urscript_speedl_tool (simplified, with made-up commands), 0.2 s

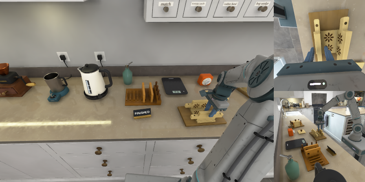R 408 532 432, 1 100 0, -8 0 100, 34. Base. Camera 623, 0 65 76, 100 0 0

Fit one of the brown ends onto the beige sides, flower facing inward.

speedl(in_tool([0.091, 0.072, -0.135, 0.00, 0.00, -0.43]), a=5)
rq_move(175)
set_base([0.000, 0.000, 0.00])
